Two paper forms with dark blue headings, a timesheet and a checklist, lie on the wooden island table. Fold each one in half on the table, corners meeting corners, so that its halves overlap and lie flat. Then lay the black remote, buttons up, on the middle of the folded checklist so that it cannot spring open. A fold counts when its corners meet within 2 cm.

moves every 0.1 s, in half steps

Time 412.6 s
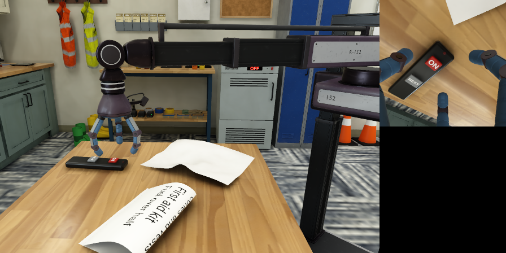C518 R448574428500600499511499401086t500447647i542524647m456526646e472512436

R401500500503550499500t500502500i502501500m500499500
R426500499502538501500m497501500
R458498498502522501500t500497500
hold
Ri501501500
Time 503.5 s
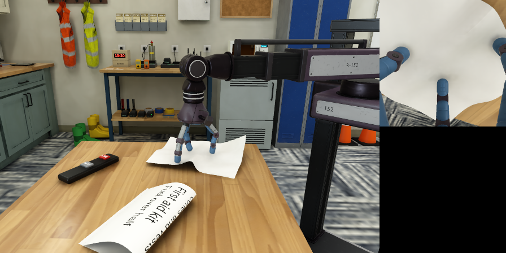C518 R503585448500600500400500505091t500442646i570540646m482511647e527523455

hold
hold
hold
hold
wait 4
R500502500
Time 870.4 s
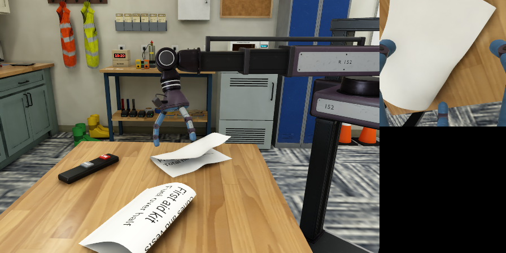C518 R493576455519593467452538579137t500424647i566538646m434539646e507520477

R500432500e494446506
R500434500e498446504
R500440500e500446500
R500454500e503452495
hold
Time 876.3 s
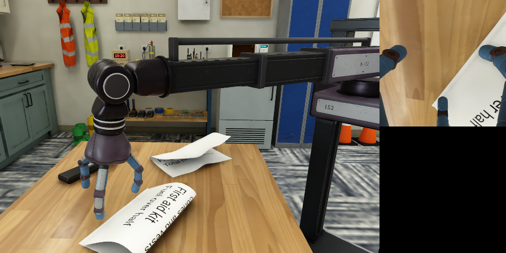C518 R457583381487599507588514455108t500438647i554531647m446531647e486522390

R500528500e497528501
hold
hold
R498502499500500500500
hold
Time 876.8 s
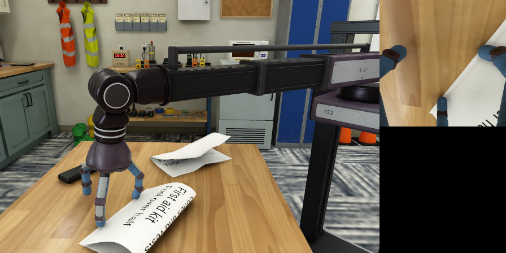C518 R457586381488599506588513455108t500438647i553530646m446530646e486525390

hold
R513500509501514503500i501502500m501501501
R529500518501528503500m501502501
R546500524501538503500
R552500525501542503500m504501501
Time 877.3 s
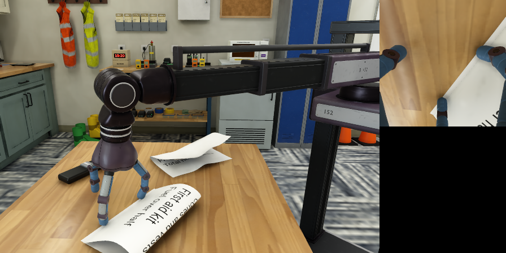C518 R461586383489599507582513444108t500438647i552529646m444531646e489525392

R556500523501542503500i503504501
R556502523502542501500i504505500
R558502519502542501500m505500500
R554502517502540501500i505507500
R539500512502528501500i506507500m506499501
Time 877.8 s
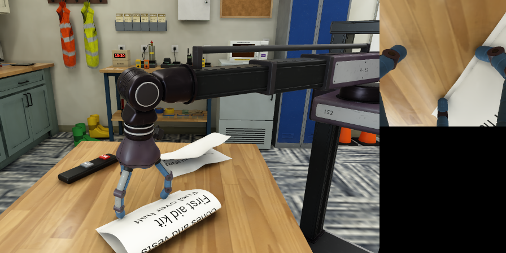C518 R473586388492599511560513421107t500438647i551528646m444532646e499525395

R522500505i507508500m506499501
Ri507508500m507498501
Ri506507500
hold
Ri505505500
R500502500501500503500
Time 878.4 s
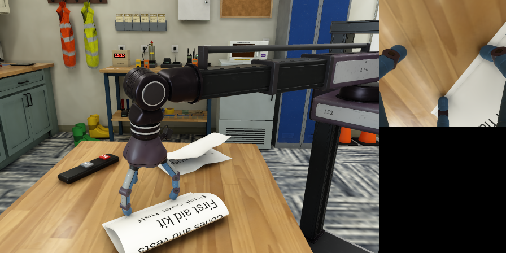C518 R475586389493599511555513417109t500438647i555532647m447531646e501525395

R512502502501508503500i504504500
R533500506503522504500m503498501
R553500510503534504500i504503500
R564500511504540505500i504504500
R567500510503542504500
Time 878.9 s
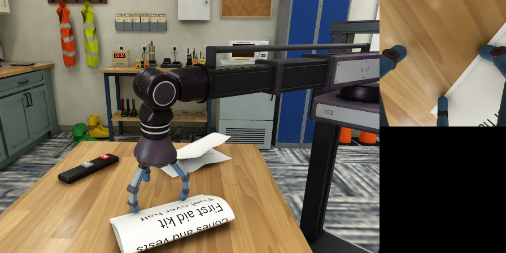C518 R483586390495599512540513409108t500438647i554532647m447530647e506525396

R565502510503542504500
R566502508504542502500
R567502506504542502500i504504500m503499501
R569502502504542502500m504499501
R570500501504542502500i506505499m506499501
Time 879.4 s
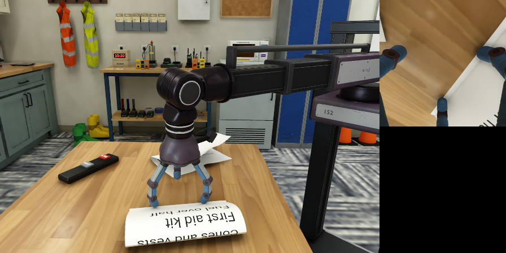C518 R496586392499599513509513401108t500438647i551530647m443532646e517525398

R570500501504542502500i508506499
R569500498504542502500m508498501
R570500496504542500500i508505500
R568500495504542500500m507497501
R567500493504542500500i506503500
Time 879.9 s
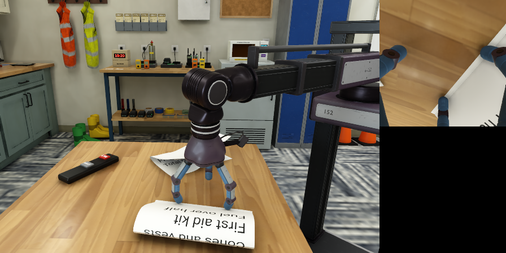C518 R511586391503599513478513403109t500438647i554533646m447532647e529525398

R565500492504542500500i505502500
R557500491503534499500i505501500m504497501
R537500495503522499500
Ri504500500
hold
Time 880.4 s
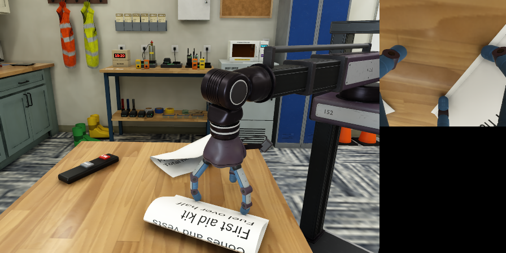C518 R521586390505599512456513411109t500438647i555533646m448532647e537525398

Ri503499501m503497501
Rm502497501
R505500498505500498500i503499501
R521500495506510497500i503498500
R541500490506524497500
R558500485506534497500i504498500m503496500
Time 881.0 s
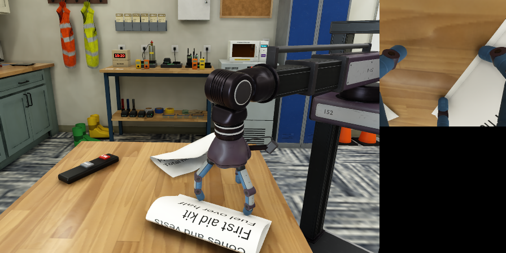C518 R525586389507599512448514415109t500438647i553531646m445532647e538525398

R565500484506540497500
R561500483505542496500
R559500482504542497500
R558500481504542497500
R556500480504542497500i504502500
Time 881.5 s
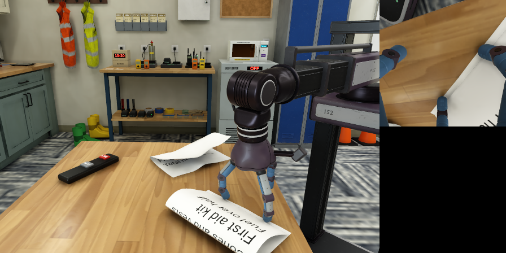C518 R537586385511599510425515436107t500438647i554530646m447530646e548525396

R554500479502542496500m503498501
R553500476501542498500m503499501
R550500474501542498500
R548500473501542498500i503502500
R546500472502542496500
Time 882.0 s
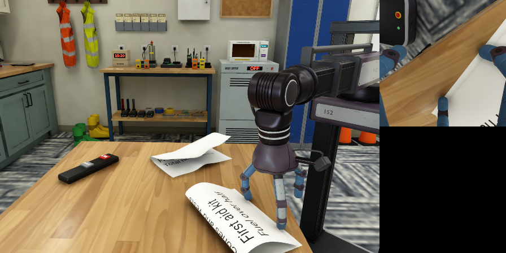C518 R548586380513599506408515463108t500438647i554531646m447531646e556525394

R544500471502542496500
R542500472502542496500i503501501
R540500471501542498500i503500501
R537500472499542497500
R536500471500540496500m502497501
